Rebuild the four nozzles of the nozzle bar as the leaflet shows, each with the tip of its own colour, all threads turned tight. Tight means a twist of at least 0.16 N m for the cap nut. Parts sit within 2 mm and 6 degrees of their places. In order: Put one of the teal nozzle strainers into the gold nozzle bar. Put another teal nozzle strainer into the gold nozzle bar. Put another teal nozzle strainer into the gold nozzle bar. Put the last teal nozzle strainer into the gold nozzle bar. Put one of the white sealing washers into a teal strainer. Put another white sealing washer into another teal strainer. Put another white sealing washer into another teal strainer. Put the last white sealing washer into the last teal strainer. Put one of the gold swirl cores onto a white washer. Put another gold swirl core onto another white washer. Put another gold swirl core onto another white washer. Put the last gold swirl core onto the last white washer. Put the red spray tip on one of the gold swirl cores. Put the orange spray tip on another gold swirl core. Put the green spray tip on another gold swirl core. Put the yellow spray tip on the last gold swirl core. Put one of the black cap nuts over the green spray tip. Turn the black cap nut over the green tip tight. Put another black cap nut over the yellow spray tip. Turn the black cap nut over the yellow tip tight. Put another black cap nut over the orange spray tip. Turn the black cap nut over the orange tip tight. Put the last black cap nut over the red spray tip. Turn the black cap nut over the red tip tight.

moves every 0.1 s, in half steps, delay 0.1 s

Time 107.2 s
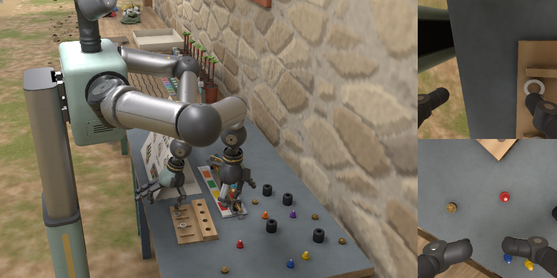C527 R518705539500600500554500584025t500478629i523602629m500520631r477603629e494608475 L458738585471596497595530508076t500548645i523398630m500454646r477398630e478634652

L512504502500502490500t500491489m500510488
L516508502500504488500t500489486m500510487
L518512504500506484500t500489488m500510491
L520514504502506480500t500491492m500510495
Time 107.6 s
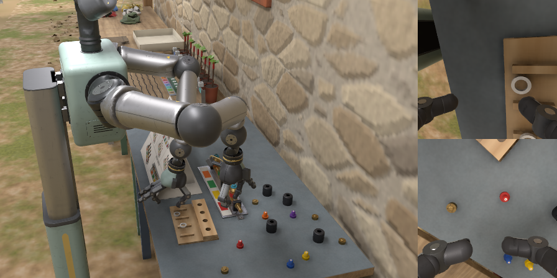C527 R518705539500600500554500584025t500478629i523602629m500520631r477603629e494608475 L461740585478598498597522505053t500537635i523398630m500467634r477398630e478633651

L518514502502506480500m500510498e500508490
L516514502500506482500m500506499e496524500
L514514504500504484500t500498500m500504500e496520502
L512512504500504488500t500495502m500502500e498510496
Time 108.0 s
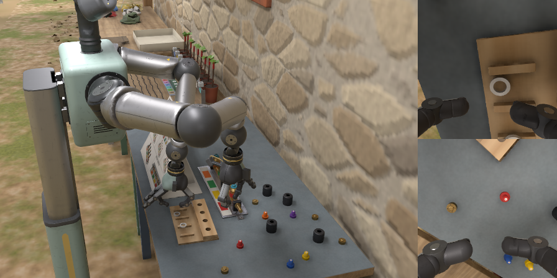C527 R518704539500600500554500584025t500478629i523602629m500520631r477603629e494608475 L466743586491600500600509501035t500529627i523398630m500476631r477398630e478635650

L506510502500502492500t500494501
L502506500500502496500t500493499i500503502m500504498r500503502
L500504500t500498500i500500499m500501500r500500499
Lt500501500i500499499m500502500r500499499
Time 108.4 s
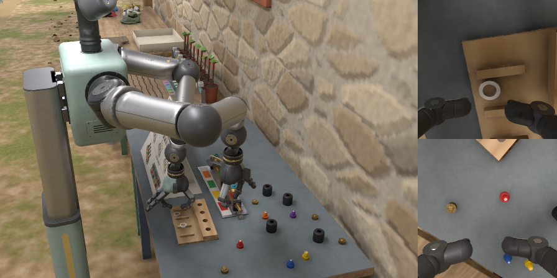C527 R518705539500600500554500584025t500478629i523602629m500520631r477603629e494608475 L468746586497600500600503499027t500524628i523399631m500479630r477399631e478637650

L498498502t500499500i500501501m500504499r500501501
Lt500500501i500499499m500499500r500499499
L498500502t500499500i500499500r500499500
L498508502m500497501
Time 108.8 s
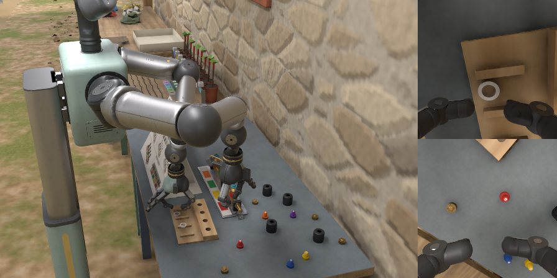C527 R518704539500600500554500584025t500478629i523602629m500520631r477603629e494608475 L468746586496600500600504499026t500524629i523399630m500481630r477399630e478637650

L498518502500500498500e494526502
L496524502e490542506
L496524502e492534502
L498518502
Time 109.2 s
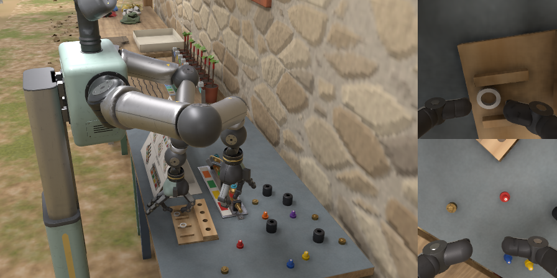C527 R518705539500600500554500584025t500478629i523602629m500520631r477603629e494608475 L468750586497600500600503499027t500523629i523397629m500478630r477397629e476642651

L500510502
hold
hold
Lt500498500m500502500
Lt500495500m500505500
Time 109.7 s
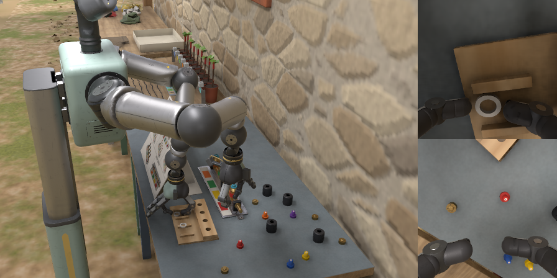C527 R518704539500600500554500584025t500478629i523602629m500520631r477603629e494608475 L468752586497600500600503499027t500523629i523397629m500478630r477397629e476644651

hold
Lt500496500m500505500
Lt500497500m500505500
Lt500502500m500501500
Lt500500499i500503502m500504498r500503502
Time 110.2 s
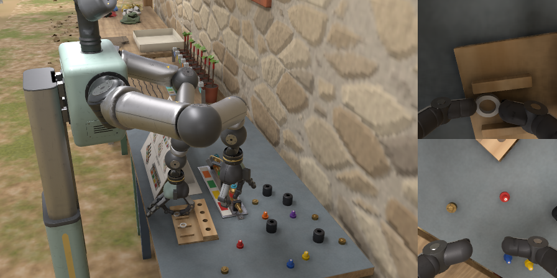C527 R518704539500600500554500584025t500478629i523602629m500520631r477603629e494608475 L468752586497600500600503499018t500519629i523397629m500483631r477397629e476644651

Lt500499498i500506505m500505497r500506505
Lt500496498i500506505m500505497r500506505
Li500506505m500504499r500506505
Lt500497499i500506505r500506505
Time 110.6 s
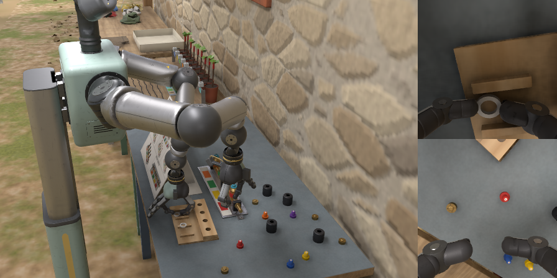C527 R518705539500600500554500584025t500478629i523602629m500520631r477603629e494608475 L468752586497600500600503499018t500520628i523402633m500484630r477402633e476644651

Lt500498499i500507505m500502499r500507505
Li500505503r500505503
Li500502501r500502501
L498490500i500501500r500501500
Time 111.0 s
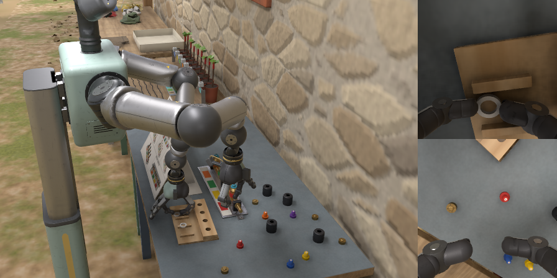C527 R518705539500600500554500584025t500478629i523602629m500520631r477603629e494608475 L468752586497600500600503499018t500520629i523410639m500484630r477410639e476644651

L498476502
L508458504
L520448506500502500500
L534446512
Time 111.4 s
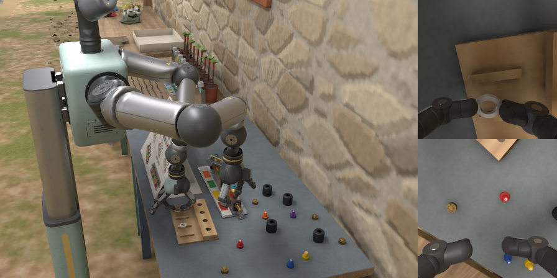C527 R518704539500600500554500584025t500478629i523602629m500520631r477603629e494608475 L470746587497600500600503499018t500520628i523410638m500484630r477410638e477641652

L548450516500504500500
L566456520500504500500
L582458526502506500500
L590464531502506500500
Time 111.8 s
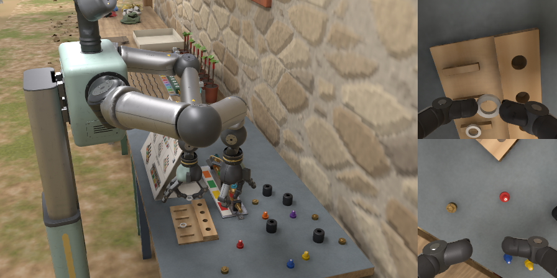C527 R518704539500600500554500584025t500478629i523602629m500520631r477603629e494608475 L482736590497600500600503496018t500520628i523410638m500484630r477410638e478632656

L596470531500506500500
L588474533500508500500
L578476534500508498500
L566480536500506498500
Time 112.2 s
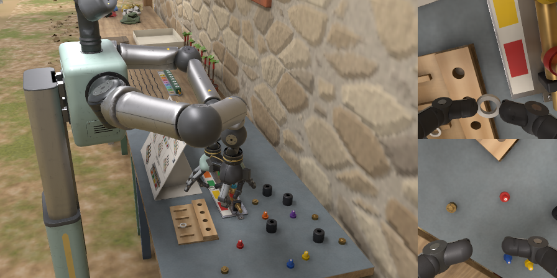C527 R518705539500600500554500584025t500478629i523602629m500520631r477603629e493608475 L503729597497600501599503490018t500520628i523410638m500484630r477410638e478626657

L556484540500504498500
L546484546500504498500
L538486552500506500500
L528486556500506500500
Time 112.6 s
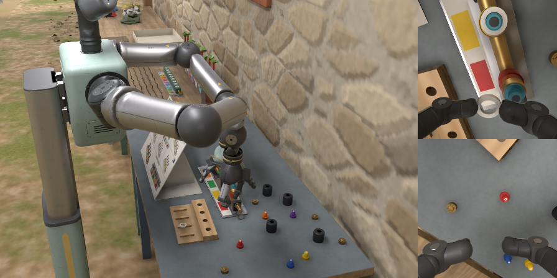C527 R518705539500600500554500584025t500478629i523602629m500520631r477603629e493608475 L515726606497600501599503486018t500520628i523410638m500484630r477410638e478622659

L518488560500504498500e494484532
L504492566500504500500e492484540
L496492572500506500500e488486550
L486494578500506500500e484486560
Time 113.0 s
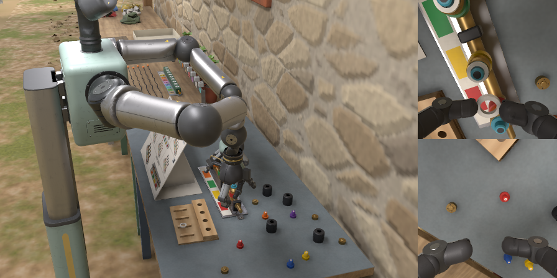C527 R518705539500600500554500584025t500478629i523602629m500520631r477603629e494608475 L519724619497600501598503483018t500520628i523410638m500484630r477410638e477619667

L478496582500506500500
L467498592500506500500
L459500598500506500500
L459500600500506500500
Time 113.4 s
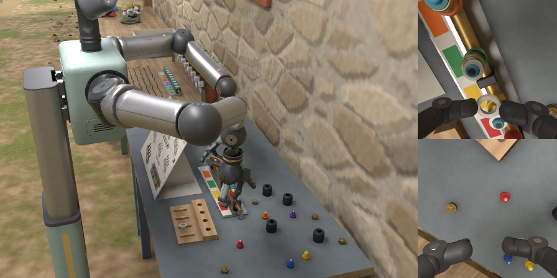C527 R518705539500600500554500584025t500478629i523602629m500520631r477603629e494608475 L514724638497600501597503478018t500520628i523410638m500484630r477410638e472616682

L459502596500506500500
L466506580
L476508560502502502500
L486510536
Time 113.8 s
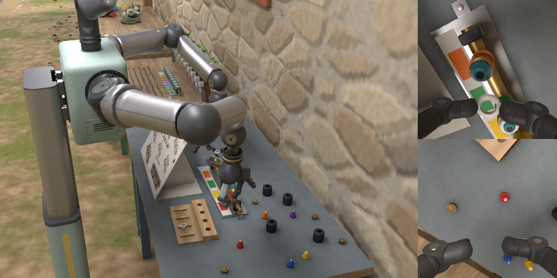C527 R517704539500600500554500584025t500478629i523602629m500520631r477603629e493608475 L506725657497600501597503475018t500520628i523410638m500484630r477410638e462614699

L492508516500502500500
L496504506
L496500502
hold
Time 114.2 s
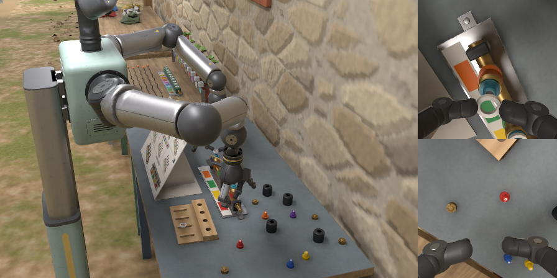C527 R518705539500600500554500584025t500478629i523602629m500520631r477603629e493608475 L505727661497600501596503473018t500520628i523410638m500484630r477410638e460615701

hold
L498506502
L500512504500500498500
L500516504
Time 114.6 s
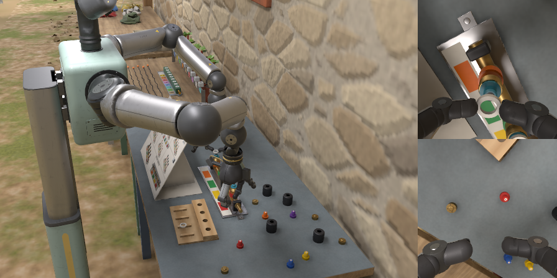C527 R518704539500600500554500584025t500478629i523602629m500520631r477603629e493608475 L505728661497600501596503473018t500520628i523410638m500484630r477410638e460615701

L498516504
L498516502
L498514500
L498510500
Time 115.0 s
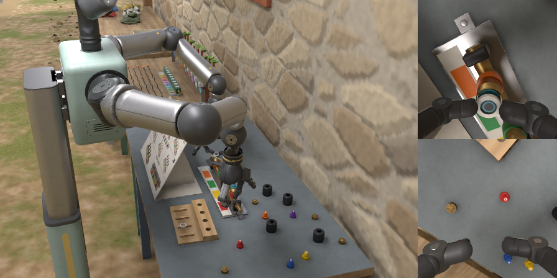C527 R518705539500600500554500584025t500478629i523602629m500520631r477603629e493608475 L506731661498600501596503473018t500520628i523410638m500484630r477410638e460617701

L498506500
hold
hold
hold
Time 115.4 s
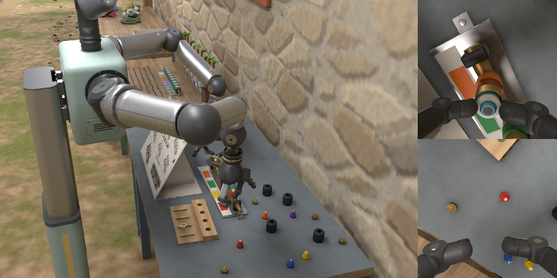C527 R518704539500600500554500584025t500478629i523602629m500520631r477603629e493608475 L506733661498600501596502473018t500520628i523410638m500484630r477410638e460618701

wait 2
Lt500499500m500502500
Lm500501500
Lt500501500m500499500
hold
Lt500502500m500498500
Lt500502500m500498500
Lt500502500m500498500
Li500494496m500498500r500494496
R494498502t500499500m500502500 Li500492494m500498500r500492494
R488496508500498500500 Li500491494r500491494
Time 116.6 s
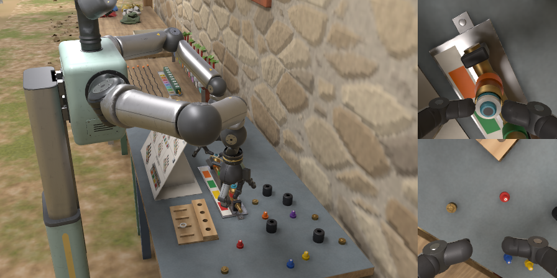C527 R518705539500600500554500584025t500478629i523602629m500520631r477603629e493608475 L506733661498600501596502473023t500522628i523409638m500481630r477409638e460619701

R478500516500496500500 L496496502i500493495r500493495
R462514528500490500500 L496486502t500500501i500495496r500495496
R444530540500484500500 L498470504i500497497r500497497e496476506
R432544548502476500500 L496450514e488464512
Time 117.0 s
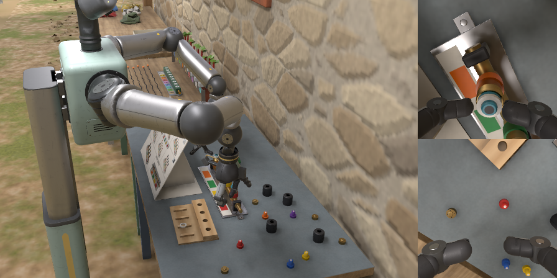C527 R513706542500600500550500587028t500477629i523602629m500522631r477603629e495608477 L506732661498600501596502473025t500522628i523400631m500480630r477400631e460618701

R426554552502470500500 L492432528e478456520
R424558554502468500500 L488422546498500498500e462450534
R424558554502466500500e550542568 L486418562
R426560554502466500500e546562574 L484420572
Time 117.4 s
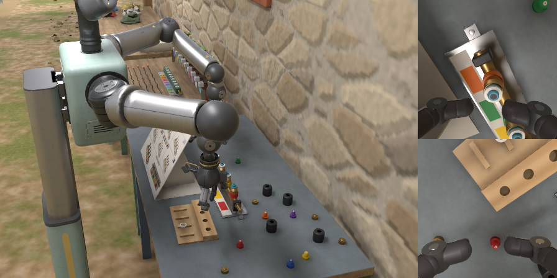C527 R498718553500600501531499595028t500477629i523602629m500522631r477603629e505612489 L505718667499600501596501473024t500522629i523398629m500480630r477398629e454608706

R430564552502466500500e544564580 L484422576
R436568546504470500500e532560580 L484424576
R444568538504474498500 L486426578500500500500
R458560526502482498500 L484428578
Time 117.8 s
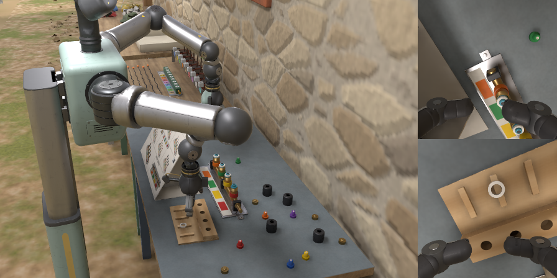C527 R483732565500600502506498600028t500477629i523602629m500522631r477603629e514625507 L502701684499600500596501473024t500522629i523398629m500480630r477398629e442598715

R474548516502488500500 L482426578500500500500
R488532506 L482428576
R494516500500498500500 L486436570
R498506498500498500500 L490448560500500500500
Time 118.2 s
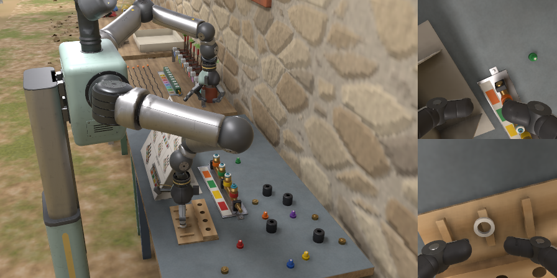C527 R477743569500600503496497600028t500477629i523602629m500522631r477603629e516635515 L499685701500600500596500473024t500522629i523398629m500480630r477398629e430592720

L490464546
L492484528
L496494514
L498500504
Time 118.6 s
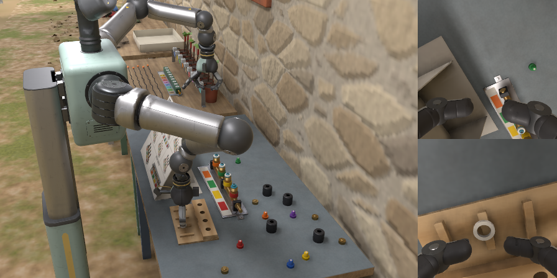C527 R477744569500600503496497600028t500477629i523602629m500522631r477603629e516636515 L497677712500600499596500473024t500522629i523398629m500480630r477398629e425590721

hold
hold
hold
hold
L498498496
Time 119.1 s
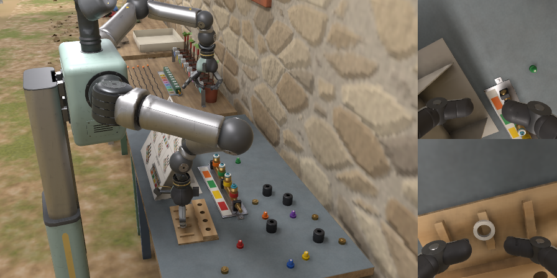C527 R477744569500600503496497600028t500477629i523602629m500522631r477603629e516636515 L497678713500600499596500473024t500522629i523398629m500480630r477398629e425590721

R500500498 L498498494
hold
hold
hold
R498508498
